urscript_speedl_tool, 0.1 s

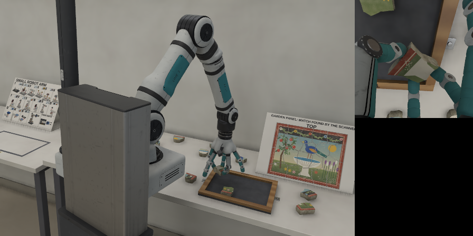R 228 669 1260, 0 100 1, -32 -1 95, 44, tips 0 -29 146, 89 -29 145, 18 25 147, -17 24 146, -89 -29 145. Base. Camera 746, 2 33 94, 100 -5 0

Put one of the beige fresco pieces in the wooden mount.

speedl(in_tool([-0.061, -0.168, 0.004, 0.02, 0.01, 1.27]), a=5)
rq_move(208)
set_thumb([0.000, 0.000, 0.000])
set_index([0.000, 0.000, 0.000])
set_middle([0.000, 0.000, 0.000])
set_ring([0.000, 0.000, 0.000])
set_little([0.000, 0.000, 0.000])
set_base([0.000, 0.000, 0.00])
